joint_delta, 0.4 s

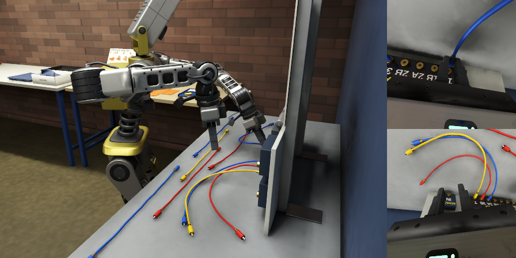R joints 45 108 -36 121 103 -84 20, 312 -430 207, 14 0 -99, 0 100 0, 28. L joints 81 -1 -95 73 58 -65 58, 533 -117 64, 46 -20 -87, 40 92 0, 12. Torso joints 428. Base. Camera 264 -1227 569, -1 93 -37, 100 1 -1

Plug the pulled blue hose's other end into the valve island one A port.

L497462516402541506427488 B500500500
